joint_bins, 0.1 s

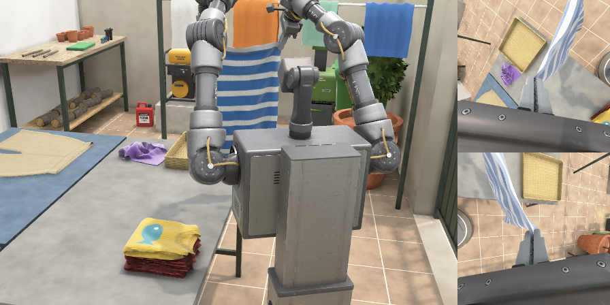R joints 154 -7 -140 44 -70 69 56, 590 -89 623, 47 15 -87, 88 -9 46, 3. L joints 156 -1 -146 45 -69 72 47, 591 171 639, 47 -16 -87, -88 -8 -46, 3. Torso joints 687. Base. Camera -1194 435 923, 91 -17 -37, -18 -98 1

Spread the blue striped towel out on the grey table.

128 128 128 128 128 128 128 0 128 128 128 128 128 128 128 14 128 127 128 118
